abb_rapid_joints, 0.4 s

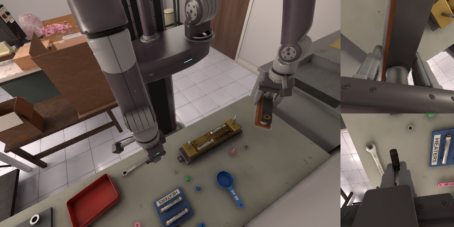R joints 5 26 38 103 2 13 -99, 383 -212 941, -1 1 -100, 100 5 -1, 11. L joints 12 28 32 98 -1 22 116, 415 267 966, 0 0 -100, -80 -60 0, 56. Torso joints 817. Base. Camera 632 -238 1436, -60 25 -76, 48 87 -9
T_ROB_R: MoveAbsJ [4.6,26.3,37.7,103.0,2.2,13.4,-99.4], vmax, fine, tool0;
T_ROB_R: g_MoveTo 11.2;
T_ROB_L: MoveAbsJ [12.1,28.0,32.3,98.1,-0.8,21.6,115.7], vmax, fine, tool0;
T_ROB_L: g_MoveTo 55.7;
Set_torso [817.5];
Set_base [0.0,0.0,0.0];

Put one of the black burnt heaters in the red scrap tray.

T_ROB_R: MoveAbsJ [23.0,34.3,36.0,94.8,-0.3,15.2,-119.3], vmax, fine, tool0;
T_ROB_R: g_MoveTo 0.1;
T_ROB_L: MoveAbsJ [12.1,27.4,32.1,98.5,-1.0,22.0,115.9], vmax, fine, tool0;
T_ROB_L: g_MoveTo 45.5;
Set_base [-0.1,0.0,0.0];
